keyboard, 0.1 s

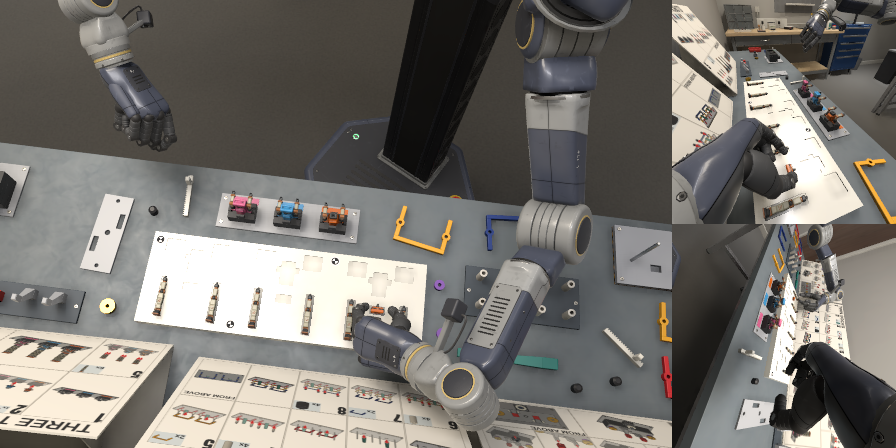R -305 889 476, -28 81 -51, 86 -2 -50, 19, tips 16 23 107, 17 71 108, 6 44 74, -10 40 66, -21 39 60. L 92 941 209, 8 81 59, 99 0 -12, 16, tips 15 -25 124, 15 -69 126, 6 -43 74, -10 -41 66, -21 -39 60. Base. Camera 1006, 2 93 36, 100 -2 0

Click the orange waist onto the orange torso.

L> f5
